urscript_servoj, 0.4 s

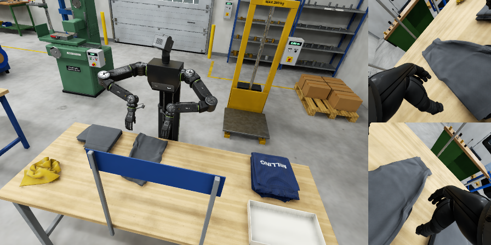R joints 87 44 -106 119 51 -69 82, 472 -124 189, -17 -1 -99, 98 4 -17, 62, tips 12 2 105, 18 76 105, 3 77 105, -11 77 102, -24 78 91. L joints 64 47 -80 117 46 -77 64, 478 132 180, -16 2 -99, -98 14 17, 62, tips 13 -2 104, 18 -76 106, 4 -77 105, -11 -77 103, -23 -77 91. Torso joints 840. Base. Camera 1628 465 1155, -80 -14 -58, -22 97 7
servoj([1.5194, 0.7758, -1.8499, 2.0749, 0.8901, -1.2124, 1.4375]) # right
rq_move(58) # right
set_thumb([0.012, 0.002, 0.105]) # right
set_index([0.018, 0.076, 0.105]) # right
set_middle([0.003, 0.077, 0.105]) # right
set_ring([-0.011, 0.077, 0.102]) # right
set_little([-0.024, 0.078, 0.091]) # right
servoj([1.1199, 0.8199, -1.4007, 2.0431, 0.7954, -1.3355, 1.1118]) # left
rq_move(60) # left
set_thumb([0.013, -0.002, 0.104]) # left
set_index([0.018, -0.076, 0.106]) # left
set_middle([0.004, -0.077, 0.105]) # left
set_ring([-0.011, -0.077, 0.103]) # left
set_little([-0.023, -0.077, 0.091]) # left
set_torso([0.840])
set_base([0.000, 0.000, 0.0000])

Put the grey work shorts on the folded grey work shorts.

servoj([1.5416, 0.6632, -1.8955, 2.0364, 0.8985, -1.2594, 1.6057]) # right
rq_move(57) # right
set_index([0.018, 0.077, 0.105]) # right
servoj([1.1837, 0.7763, -1.4721, 2.0402, 0.7966, -1.3751, 1.2533]) # left
set_index([0.017, -0.077, 0.105]) # left
set_middle([0.004, -0.076, 0.105]) # left
set_little([-0.023, -0.078, 0.091]) # left
set_base([0.000, 0.000, -0.0001])
